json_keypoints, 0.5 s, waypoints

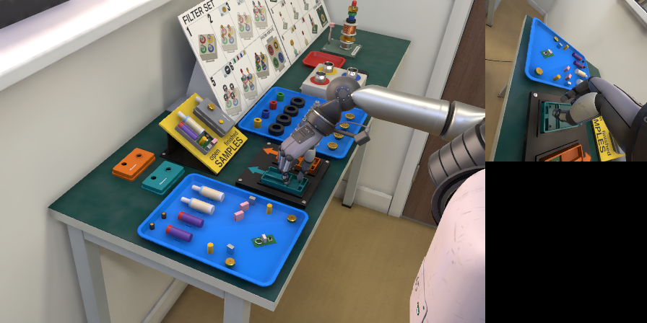R 333 -384 48, 1 0 -100, 75 67 1, 10, tips 13 23 104, 12 55 106, 6 37 62, -8 34 55. Base. Camera 259 443 697, 17 -78 -60, -96 -26 6
{"arm": {"points": [331.2, -384.0, 167.9, 321.6, -394.0, 47.8, 343.8, -374.2, 48.0], "thumb": [12.6, 23.4, 104.4], "index": [12.5, 54.8, 105.8], "middle": [5.5, 36.7, 62.1], "ring": [-8.3, 33.8, 55.3]}, "base": [0.0, 0.0, 0.000]}

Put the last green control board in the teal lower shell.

{"arm": {"points": [346.3, -301.1, 168.3, 346.0, -314.6, 48.2, 347.9, -285.2, 48.5], "thumb": [12.7, 23.1, 104.4], "index": [12.4, 54.6, 105.8], "middle": [5.4, 36.3, 61.7], "ring": [-8.3, 33.9, 55.4]}, "base": [0.0, -0.2, 0.000]}
